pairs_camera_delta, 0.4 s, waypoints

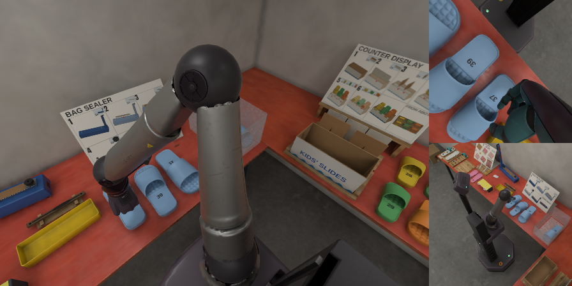R -317 182 682, -59 12 80, 45 87 21, 16, tips 15 25 124, 15 68 126, 6 43 74, -10 40 67, -21 39 59. Base. Head -42 48. Camera 1527, 0 -67 -74

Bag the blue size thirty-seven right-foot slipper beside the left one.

position x=-28 y=+20 z=+42 rotation rx=-0.3 ry=-0.7 rz=+2.1 grip=-1 thumb thumb_x=+0 thumb_y=+0 thumb_z=+0 index index_x=+0 index_y=+0 index_z=+0 middle middle_x=-1 middle_y=+0 middle_z=+0 ring ring_x=+0 ring_y=+0 ring_z=+0 little little_x=+1 little_y=-1 little_z=-1 | base forward=+0 left=+0 turn_left=+0.0
